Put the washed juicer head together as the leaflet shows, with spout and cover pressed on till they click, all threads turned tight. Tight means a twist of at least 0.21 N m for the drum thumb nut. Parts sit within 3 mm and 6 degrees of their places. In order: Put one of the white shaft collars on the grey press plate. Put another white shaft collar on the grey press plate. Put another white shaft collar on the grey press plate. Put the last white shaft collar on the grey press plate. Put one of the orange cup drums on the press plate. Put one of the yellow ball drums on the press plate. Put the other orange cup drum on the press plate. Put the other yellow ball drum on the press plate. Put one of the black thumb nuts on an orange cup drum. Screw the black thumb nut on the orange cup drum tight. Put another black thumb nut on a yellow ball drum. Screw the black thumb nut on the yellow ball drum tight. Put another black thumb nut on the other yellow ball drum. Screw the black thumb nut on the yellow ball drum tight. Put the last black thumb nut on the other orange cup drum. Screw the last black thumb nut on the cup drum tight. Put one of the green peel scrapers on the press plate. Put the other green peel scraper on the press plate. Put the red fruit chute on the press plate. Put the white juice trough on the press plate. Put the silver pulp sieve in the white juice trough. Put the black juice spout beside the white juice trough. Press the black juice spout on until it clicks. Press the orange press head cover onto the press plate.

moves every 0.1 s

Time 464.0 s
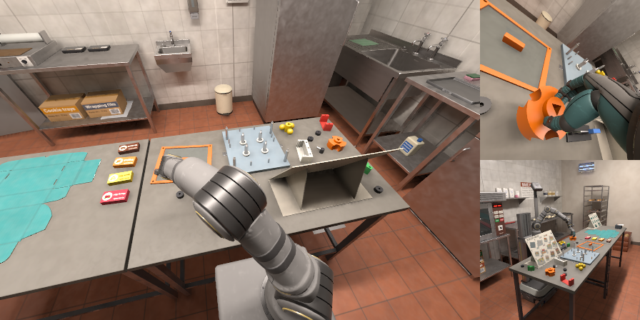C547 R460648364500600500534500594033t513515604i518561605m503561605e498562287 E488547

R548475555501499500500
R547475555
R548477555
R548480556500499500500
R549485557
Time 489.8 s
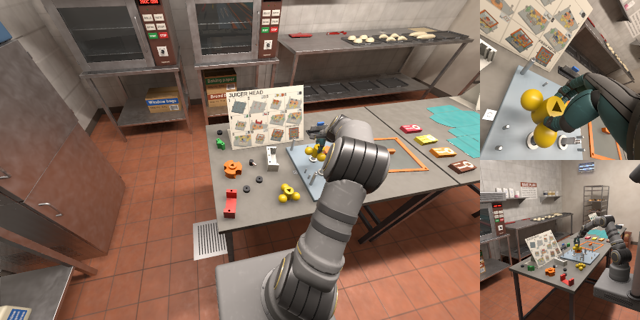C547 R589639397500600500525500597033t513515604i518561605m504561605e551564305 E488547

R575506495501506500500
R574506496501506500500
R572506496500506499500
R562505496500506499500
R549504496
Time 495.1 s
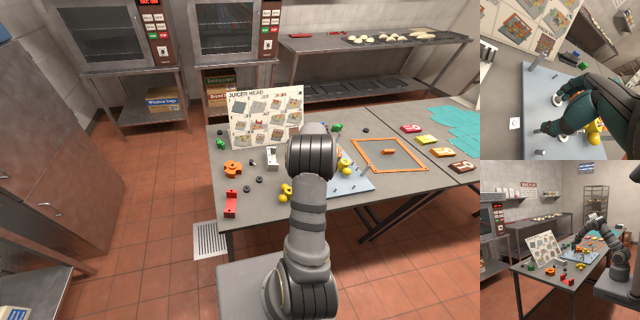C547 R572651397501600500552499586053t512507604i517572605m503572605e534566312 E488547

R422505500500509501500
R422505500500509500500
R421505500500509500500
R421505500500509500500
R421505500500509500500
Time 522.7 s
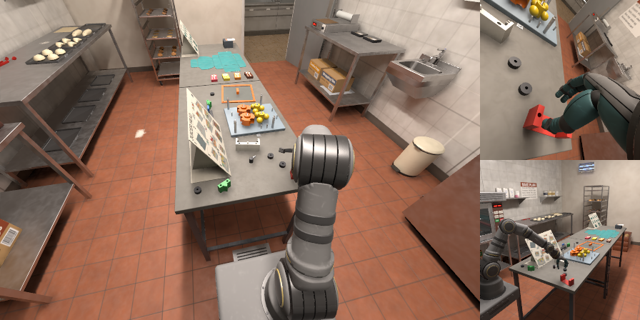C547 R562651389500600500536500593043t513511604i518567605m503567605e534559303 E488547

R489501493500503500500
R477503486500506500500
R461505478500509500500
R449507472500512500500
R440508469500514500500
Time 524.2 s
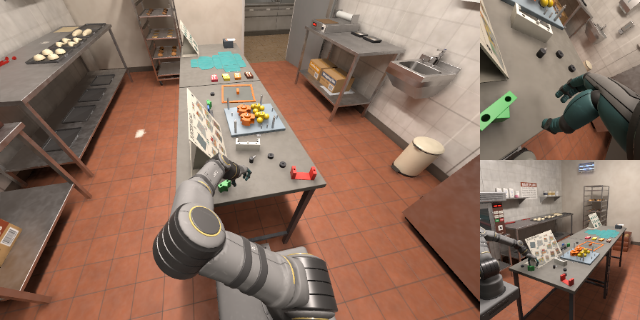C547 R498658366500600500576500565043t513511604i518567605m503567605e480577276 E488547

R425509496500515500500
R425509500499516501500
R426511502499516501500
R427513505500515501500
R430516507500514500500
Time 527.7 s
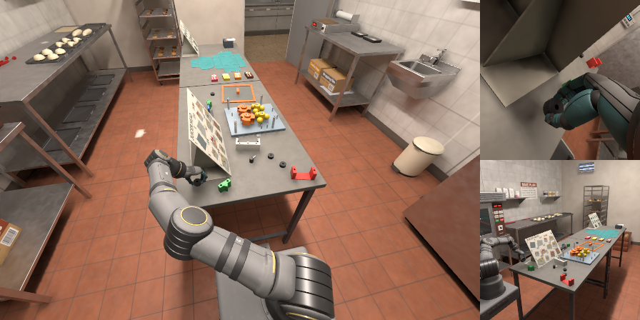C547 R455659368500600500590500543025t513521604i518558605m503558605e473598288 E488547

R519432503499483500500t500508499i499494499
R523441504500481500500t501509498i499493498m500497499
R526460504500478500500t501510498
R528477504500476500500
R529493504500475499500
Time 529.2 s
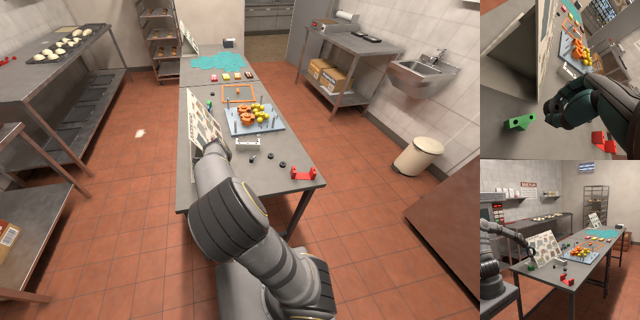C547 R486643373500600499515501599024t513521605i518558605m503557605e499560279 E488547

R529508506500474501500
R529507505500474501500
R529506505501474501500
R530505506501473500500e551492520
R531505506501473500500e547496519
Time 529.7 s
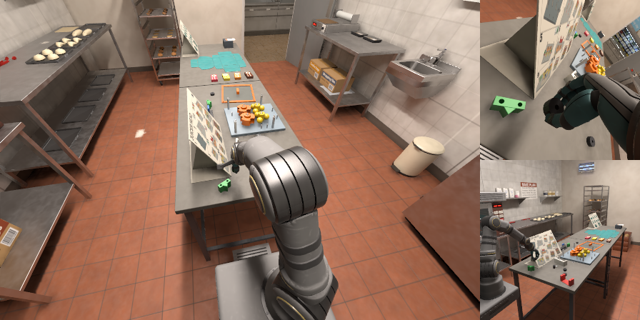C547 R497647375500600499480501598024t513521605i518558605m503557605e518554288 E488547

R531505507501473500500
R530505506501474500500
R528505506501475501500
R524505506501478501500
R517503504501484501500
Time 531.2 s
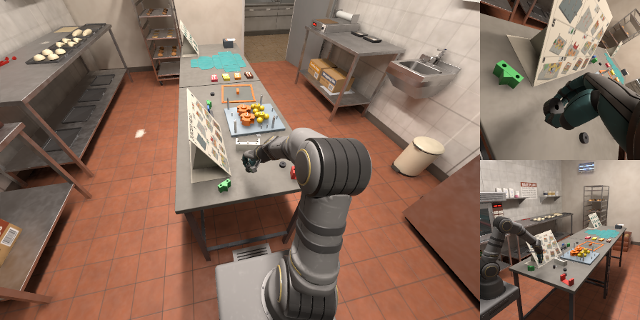C547 R510650378500600500442500581024t513521605i518558605m503557605e535555297 E488547

R500500500 B500499501
B500496503
B500492506
B500487510
B501482514
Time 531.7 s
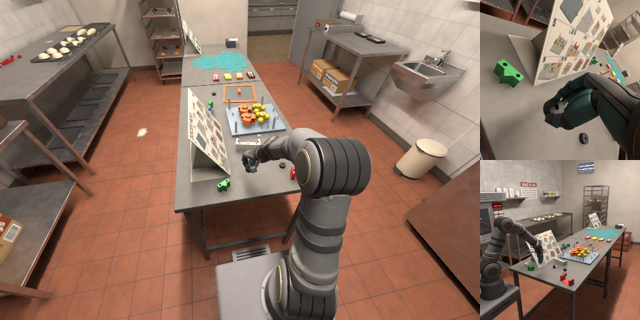C547 R510650378500600500442500581024t513521605i518558605m503557605e534555296 E488547

B501477518
B501473522
B501469525
B501465528
B501461532
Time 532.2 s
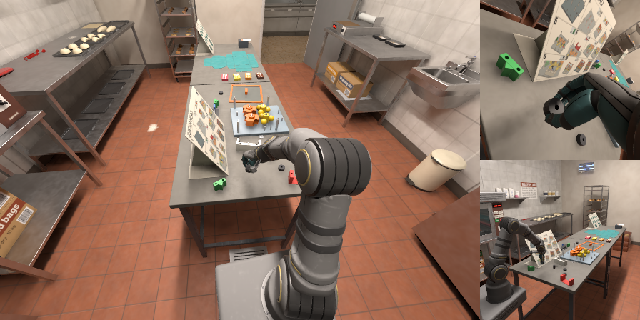C547 R510650378500600500442500581024t513521605i518558605m503557605e533555296 E488547

B501458535
B502454538
B503450540
B503446543
B503443546
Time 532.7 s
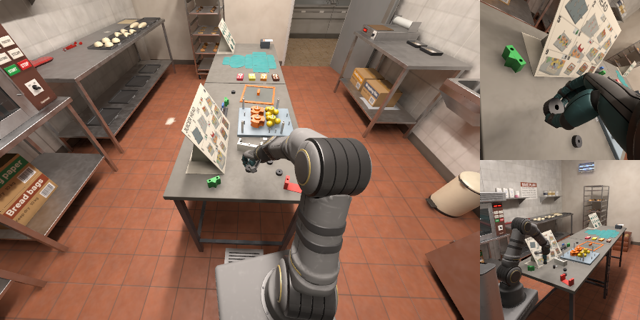C547 R510650378500600500442500581024t513521605i518558605m503557605e533555296 E488547

B503440549
B503437551
B503434553
B504432555
B505430557
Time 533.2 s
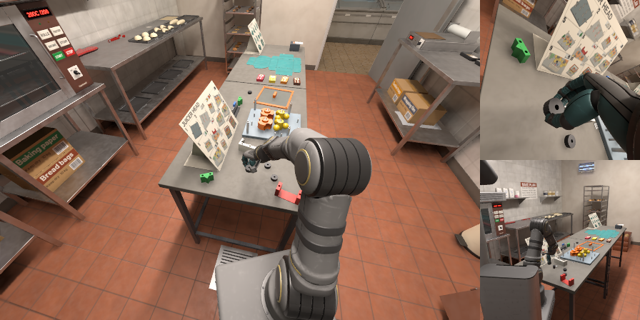C547 R510650378500600500442500581024t513521605i518558605m503557605e532555296 E488547

B505428558
B505426560
B505425561
B505423562
B505423562
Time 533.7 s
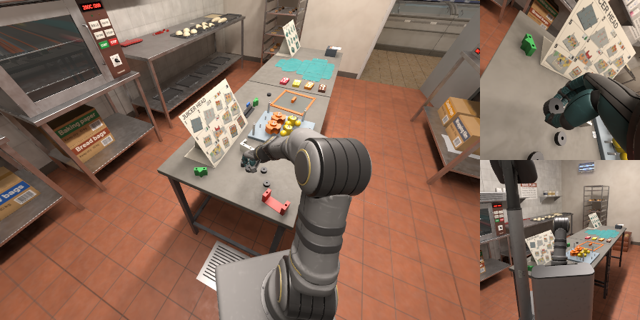C547 R510650378500600500442500581024t513521605i518558605m503557605e532555296 E488547

B505422563
B505422564
B505421564
B505422563
B505422563
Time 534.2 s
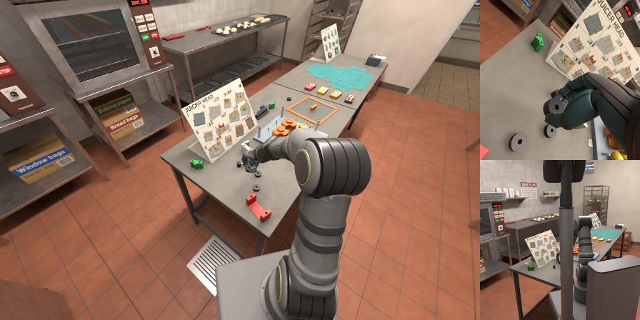C547 R510650378500600500442500581024t513521605i518558605m503557605e531555296 E488547

B505423563
B505424562
B505425560
B505427559
B504428558
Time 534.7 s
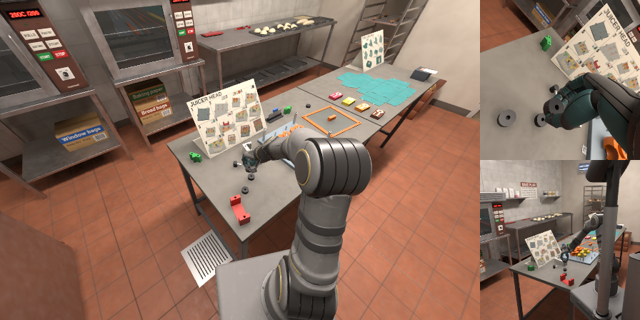C547 R510650378500600500442500581024t513521605i518558605m503557605e532555296 E488547

B504430557
B504432555
B504435552
B504438550
B503441548
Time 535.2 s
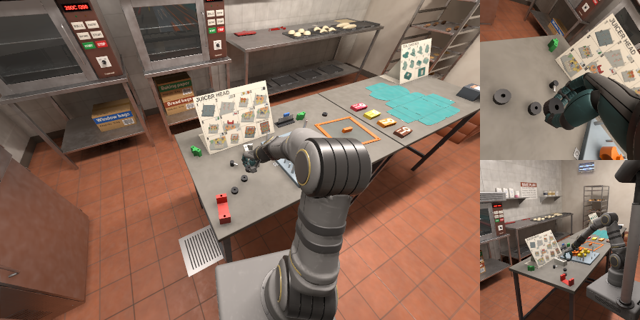C547 R510650378500600500442500581024t513521605i518558605m503557605e532555296 E488547

B503444546
R500500500 B502447543
B502450540
B502454537
B502458534
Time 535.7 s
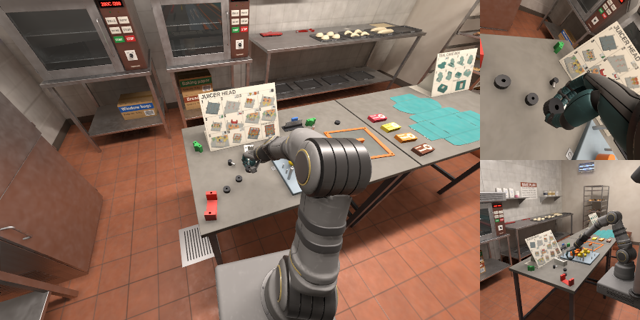C547 R510650378500600500442500581024t513521605i518558605m503557605e533555296 E488547

Rt500510498m501497499 B502462531
B501466528
B501470524
B501475521
B501479517
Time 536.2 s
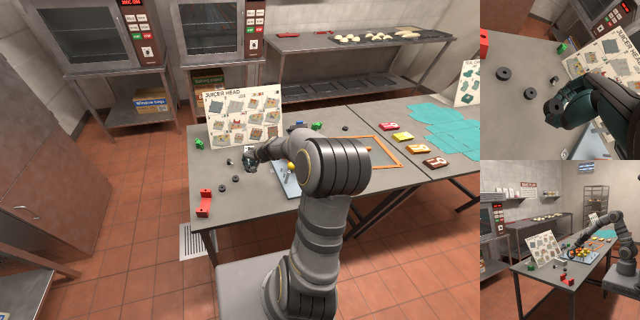C547 R510650377500600500442500581024t512521605i518558605m504557605e533555296 E488547

B500483513
B500488510
B500493506
hold
hold
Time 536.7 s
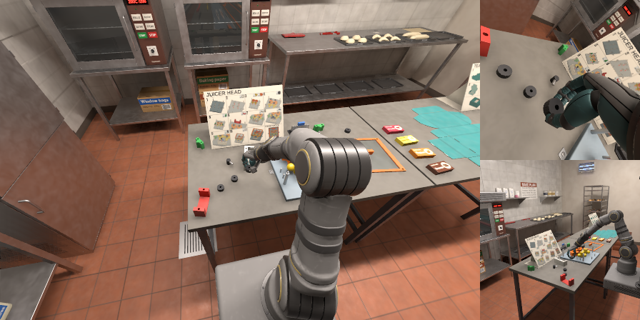C547 R510650377500600500442500581024t512521605i518558605m504557605e534555296 E488547

hold
B501496500
B505486499
B510472499
B515459498
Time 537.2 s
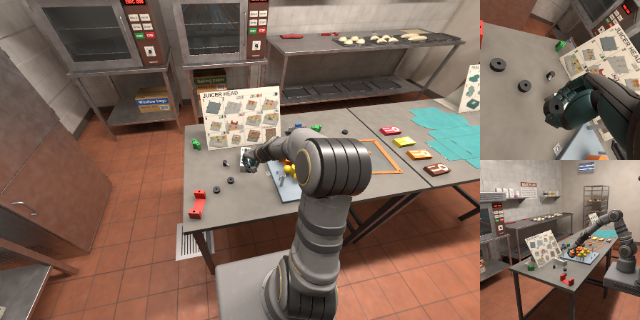C547 R511650378500600500442500581024t512521605i518558605m504557605e534555296 E488547

Rt502510497 B518449497
B520445497
B520445497
B518450497
B515458498
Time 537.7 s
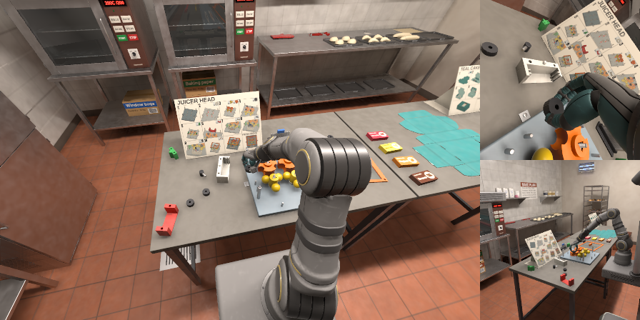C547 R510650377500600500442500581024t513521604i518558605m504557605e532555295 E488547

B510471499
B505486499
hold
hold
hold
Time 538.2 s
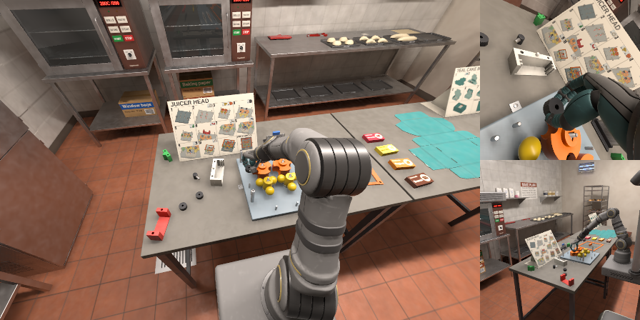C547 R510650378500600500442500581024t513521604i518558605m504557605e535555297 E488547

hold
R507498505500493500500
R512497510500486500500
R519496515500480500500
R522495518500476500500
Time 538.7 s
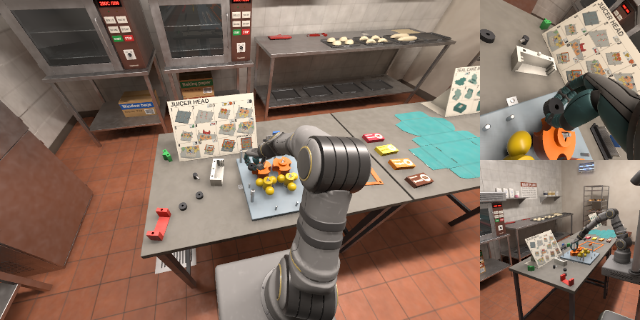C547 R514649380500600500431500572024t513521604i518558605m504557605e536557299 E488547

R524495519500474500500
R524495519500474500500
R524495519500474500500
R523497518500474500500
R521504516500477500500
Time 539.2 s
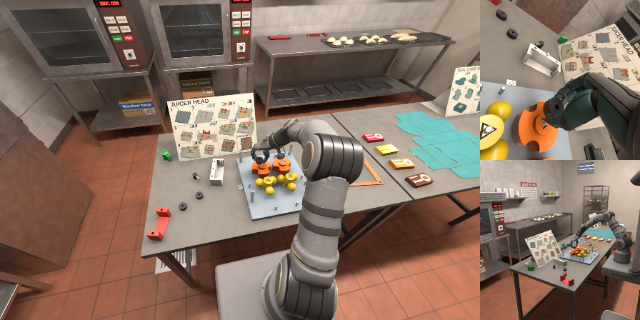C547 R523648388500600500410500544024t513521604i518558605m504557605e542564309 E488547

R517511513500482500500
R511511508500489500500
hold
hold
hold
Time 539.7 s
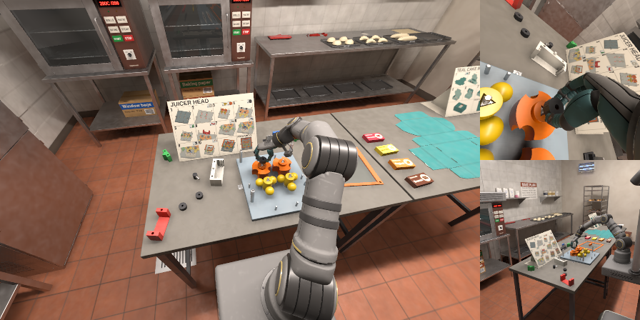C547 R526651390500600500405500532024t513521604i518558605m504557605e545570315 E488547

hold
R500500500
hold
hold
R499500500
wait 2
R499500499
R499502499
R499506499
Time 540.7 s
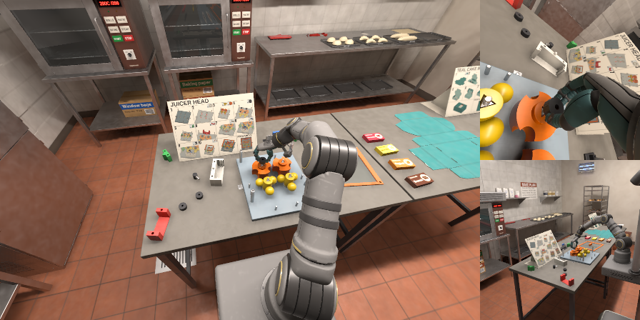C547 R526651390500600500405500532024t513521604i518558605m504557605e545570315 E488547

R500509500
R500512500
R501512500
R500509500
hold
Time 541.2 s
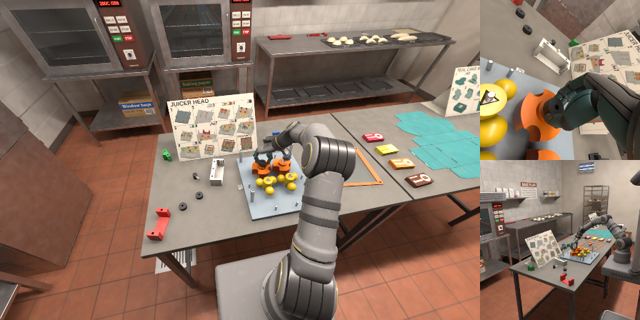C547 R526655390500600500405500532024t513520604i518558605m504557605e545572316 E488547

hold
hold
R500501500500521500500t500512498i500493499m500497499
R500501500500543500500t500513497
R500501500500561500500m500497499
R500501500499568500500i499493498
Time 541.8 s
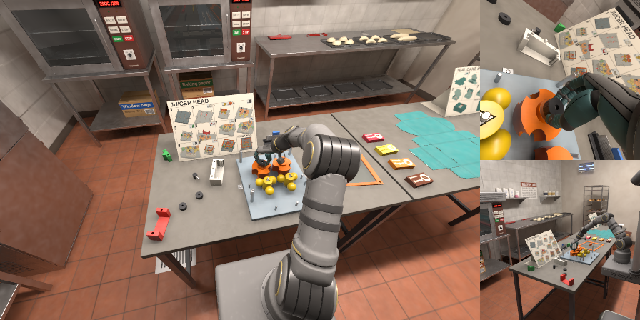C547 R525655390500600500421500561024t512520604i518557605m504556604e543566311 E488547

R501502500499567500500t502513497
R501502499500564500500t503514497
R501502499500559500500
R501502499501555500500
R500502500501552500500e419511490
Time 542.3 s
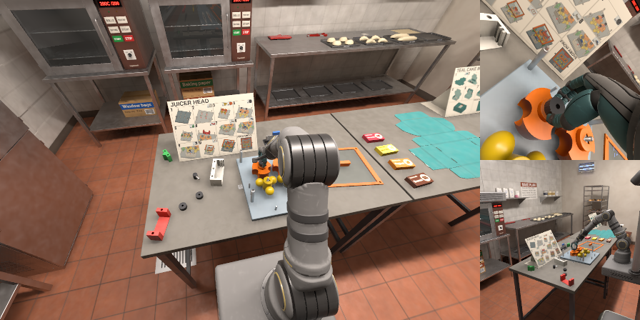C547 R526656390499600498493502600023t512522604i518559605m504558605e526560304 E488547

R500502500501553499500t504511497i499491498m500495498
R501501501500558499500e401546489
R500498501501564498500
R499496502502568497500
R499496502502571497500
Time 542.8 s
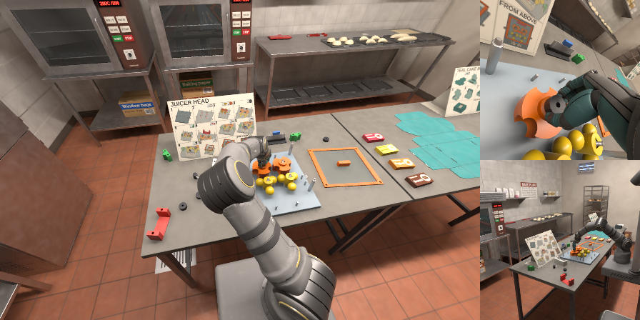C547 R526656390498600498565503576023t514522604i517559605m503556604e491576301 E488547

R498496501502572497500t500511497i500490498m500498500
R499497501501573498500
R499498501500573498500
R500498500500573498500
R500498500500573499500
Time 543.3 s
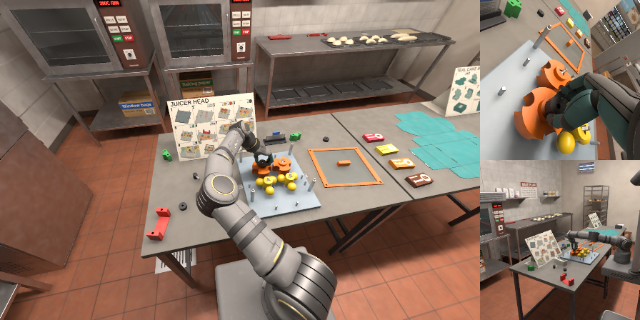C547 R526656390499600500599501490024t511522604i518558605m503557605e488599313 E488547

R500498500499563499500
R500498499499542499500t505511498m501495499
R500498500499512499500t503506499i499494499m500497499
R500498500500478500500t500501500i500499500m500499500
R500498500500452500500t499499500i500501500m500501500e449483461
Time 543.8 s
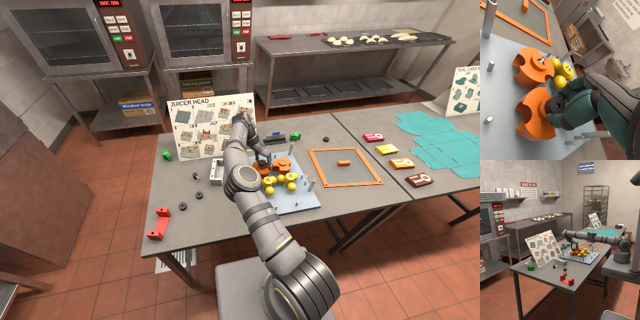C547 R525656390500600500582500443024t512521604i518559606m503557605e501605323 E488547

R501498500500436500500t499498500i500501500m500502500
R501498500500429499500t499497500i500501500m500502500
R502498500500426499500t500497500i500502500m500503500
R501499499501425499500
R502500498501426499500t500498500
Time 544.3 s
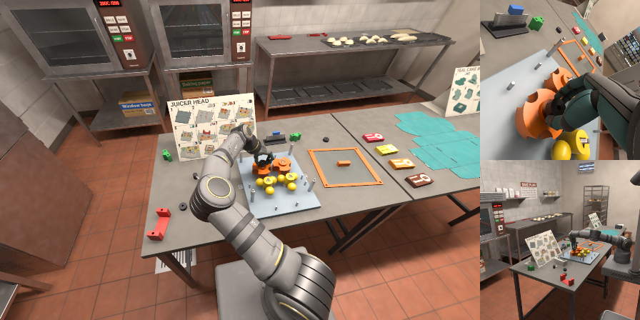C547 R526656391499600499594502533031t511518604i518563606m503562605e484592305 E488547

R502501497501427499500
R502502497500430499500t500499500
R500501499501433499500t501499500m500501500
R499498501502439500500e598446507
R498494502503445500500t501499500
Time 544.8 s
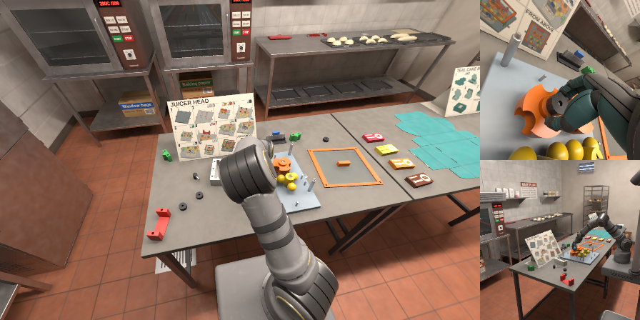C547 R526658389499600497529503596035t512517604i518566606m503563605e508565302 E488547

R498492502503448500500i500497499e585480506
R500491503502446500500i500496499m501499500e576493507
R500493503502441501500
R500495503501436502500
R500496503501431502500i500500501
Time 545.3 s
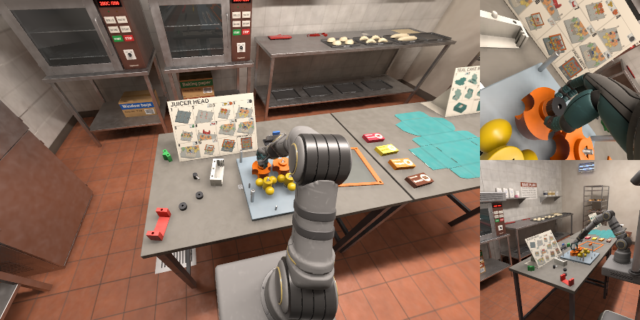C547 R525656390502600499456502590034t512516604i518562605m504563605e536561306 E488547

R501497502501428502500
R502499501500427502500i500501500
R502500500499427502500
R502501500499427501500t500500501i500496500m500498500
R502502499499426501500i500495500m500495500
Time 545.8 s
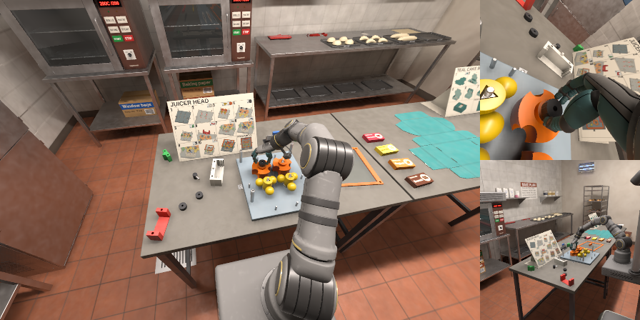C547 R525655391500600501401500514035t513515604i518562605m504562605e546576319 E488547

R502502498499428500500i500495500
R503502498499445500500i500494500m500495500
R502501498499467500500i500497500m500495500
Rt500505499i500497499m500499499
R502500499499497500500t500510498i500495498m500499499
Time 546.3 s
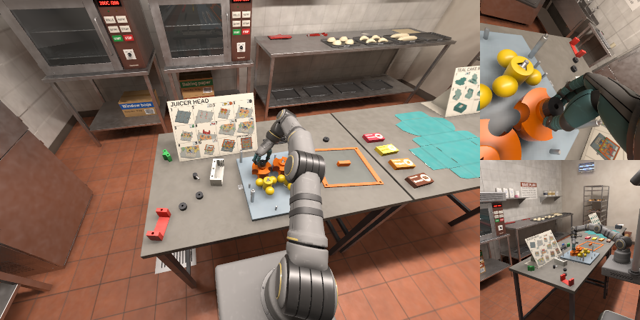C547 R525656390500600500414500448028t513516605i518557606m504556605e543596329 E488547

R501500500500517500500t501514497i500492498m500499499
R501499500500539500500t501513497i500491497m500498499
R501499500500558500500t501513497i499489497m500496499e513438469
R500499499500568500500
R501499499499572500500
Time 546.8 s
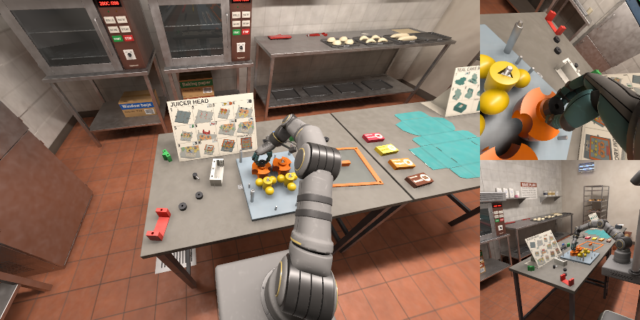C547 R525656390500600500400500494023t512519604i518556605m504554604e546581322 E488547

R501499499500574500500t502513497
R501499499500574500500
R501499499500574500500
R501499499500570500500
R501500498500565500500t504514497i500491498m500499500
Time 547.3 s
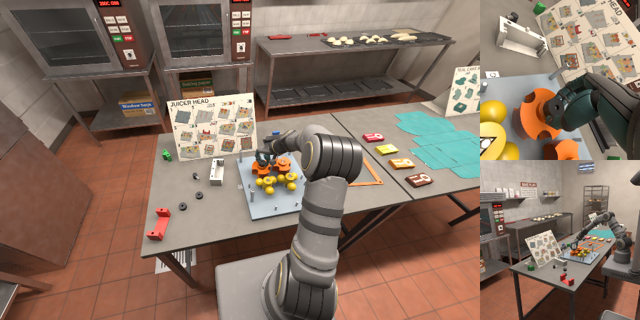C547 R525656390500600500440500580023t511519604i518556605m504554604e541563308 E488547

R501500498500560500500
R500500498500555500500
R499501499500551500500i499489497m500497499e424504490
R498501499500550499500e413517490
R499501500500554499500t504511498m500496499
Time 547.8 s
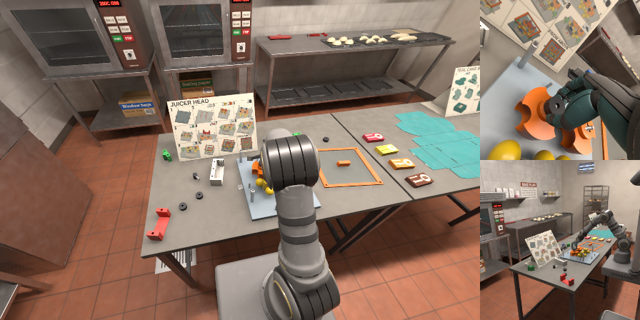C547 R526656390498600499512502599023t512521604i518558606m503556605e518561303 E488547

R499499500500560498500
R498497501500565497500e404572492
R497497501500569496500
R496497501500572496500
R496498501500573496500
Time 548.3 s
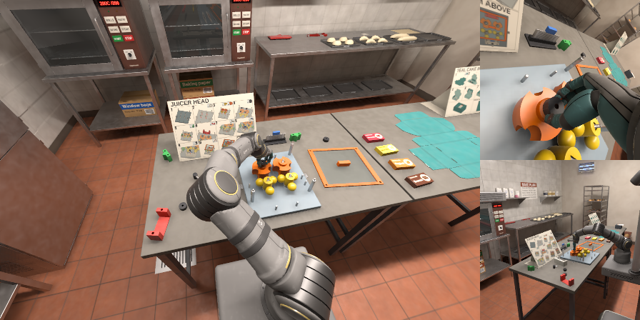C547 R527656390497600499584503555023t513519605i518556605m503554605e486585302 E488547

R497498501500573497500
R497499501499573497500
R498499501499573498500
R498499501498570498500
R499499500498551498500t507512497m500495498
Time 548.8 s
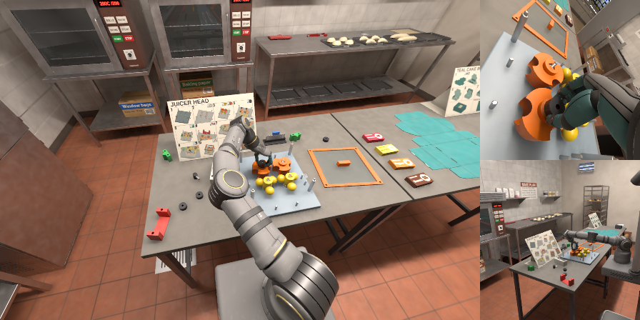C547 R526656390499600501592502460023t510521604i518558606m503557606e495603320 E488547

R500499499498530499500
hold
hold
R500499500
hold
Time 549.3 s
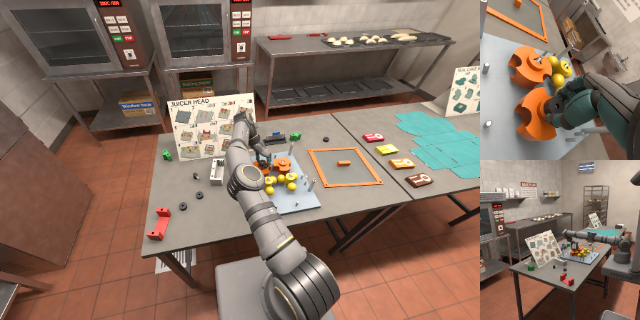C547 R526656390499600501578501437023t513521604i518558606m503556605e504606326 E488547

hold
R501499501t503508498i499490497m501496498
R501500502499495499500t501503499i500497499m500499499
R501500502500477499500t500499500i500501500m500501500
R500500502500456499500i500502500m500501500e451486466
R500500500500438499500t501498500i500502500m500501500
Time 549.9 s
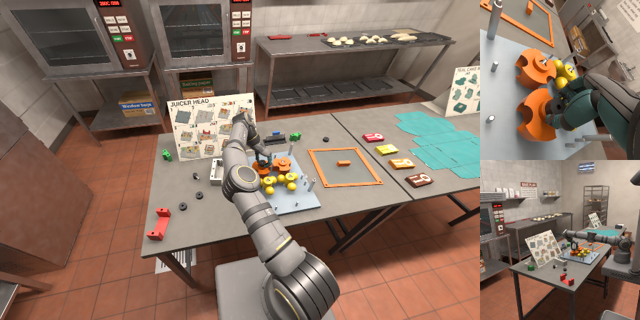C547 R526656390499600501584501446026t512520604i518559606m502558605e499604322 E488547

R499499499499429499500t501498500i500502500m500501500
R500499499499426498500t501495500i500505500m500505500
R500499498499425498500t500497500i500503500m501505500
R500501497500425497500
R500501497500425498500m501501499
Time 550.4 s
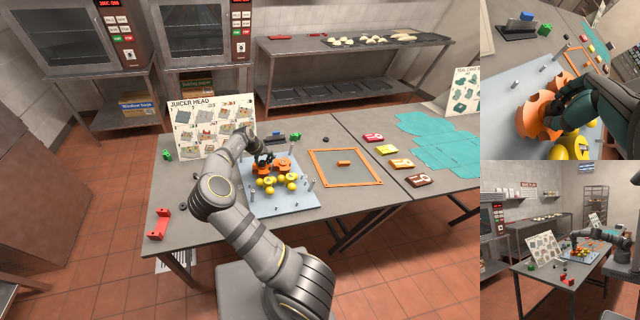C547 R526656391498600500590502544035t513516604i518564606m503564606e485588303 E488547

R500503497500428498500
R500502498501431499500m500499500
R499499499502437499500e594441506
R498495501503443500500i500499499e595457506
R498492502503449500500i500497499e587475506
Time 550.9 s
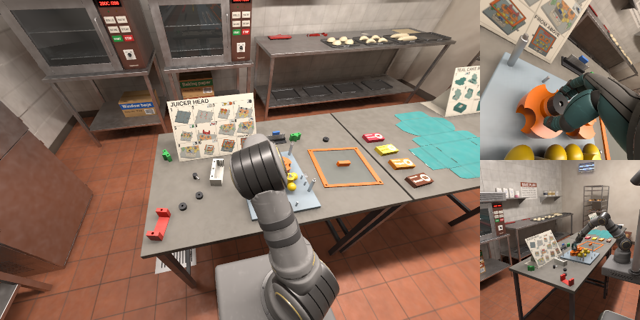C547 R526658389499600497521503598037t513515604i517566606m503564606e512563303 E488547

R499492502502449500500i500496499e579488506
R500493502502444500500
R500494502502439501500m501498499
R501495503502433502500
R501497503501430503500i500500501m501500500
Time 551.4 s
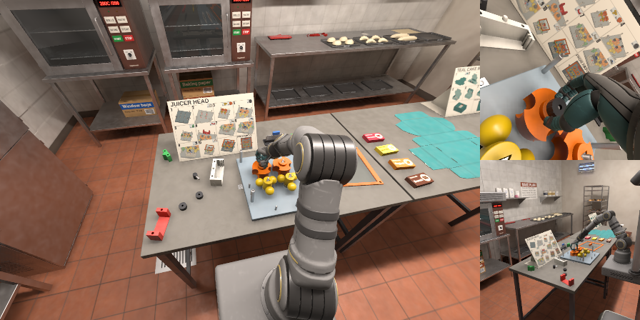C547 R525656389502600499448502586034t513515604i517562605m504563605e538562307 E488547

R502498501500427502500i500501500m500501500
R503500500500426502500i500501500
R504500499499426501500
R504501499499427501500i500496500m500496500
R503501499499427500500m500490500
